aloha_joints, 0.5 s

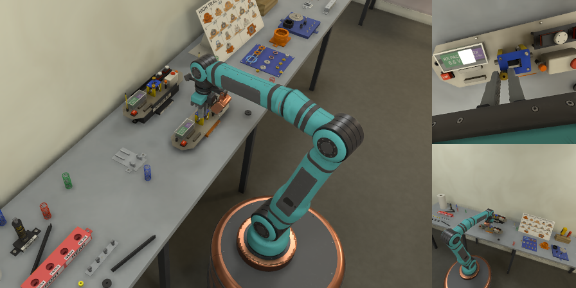R joints 33 -18 118 0 80 166, 407 -227 946, 0 -1 -100, -33 -94 0, 14. Camera 201 1031 2125, 8 -68 -73, -98 -17 6
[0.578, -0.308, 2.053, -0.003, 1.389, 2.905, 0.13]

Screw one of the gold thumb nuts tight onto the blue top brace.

[0.579, -0.308, 2.055, 0.001, 1.388, 2.195, 0.25]
